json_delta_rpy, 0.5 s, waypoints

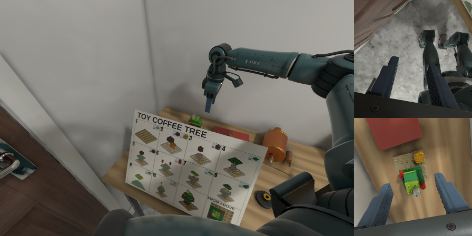R 507 -347 211, 1 0 -100, -66 75 -1, 61. L 273 284 477, 0 -1 -100, -15 -99 1, 42. Base. Camera 108 -31 553, 71 -28 -65, -37 -93 0

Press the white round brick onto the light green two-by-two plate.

{"right": {"position": {"x": -12.6, "y": -9.0, "z": 11.5}, "rotation": {"roll": 0.1, "pitch": 0.5, "yaw": 0.0}, "grip": 0.70}, "left": {"position": {"x": 0.5, "y": -0.1, "z": -0.2}}, "base": {"forward": -0.2, "left": 0.0, "turn_left": 0.0}}
